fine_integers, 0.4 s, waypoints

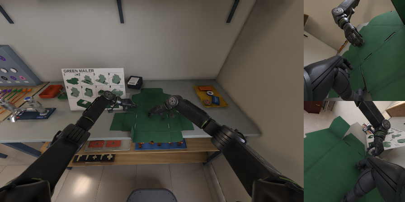R 550 -33 12, 2 4 -100, 17 99 4, 81, tips 13 -11 103, 18 89 104, 4 90 105, -11 90 102, -24 88 86. L 627 153 13, 18 -18 -97, -14 97 -21, 36, tips 12 -5 93, 13 -70 93, 5 -37 63, -8 -34 56, -18 -33 50. Base. Head 0 45. Camera 130 1 594, 71 0 -70, 0 -100 0
55007,-3309,1227,2607,31179,602,8060,1303,-1144,10294,1774,8901,10427,358,8961,10503,-1055,8992,10217,-2367,8785,8575,62675,15334,1280,-2296,29542,-2951,3619,1214,-475,9318,1307,-7031,9291,496,-3677,6251,-841,-3372,5559,-1822,-3281,5008,0,0,0,-47,7830

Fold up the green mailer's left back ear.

54916,-3436,-304,2879,31297,646,7300,1488,8,10612,1776,8898,10428,136,8907,10592,-1056,8989,10218,-2367,8783,8577,62787,13661,4376,-2292,29561,-3018,2200,1370,-994,9177,1225,-7120,9336,496,-3671,6305,-847,-3432,5534,-1785,-3202,4989,12,22,-5,-52,7828
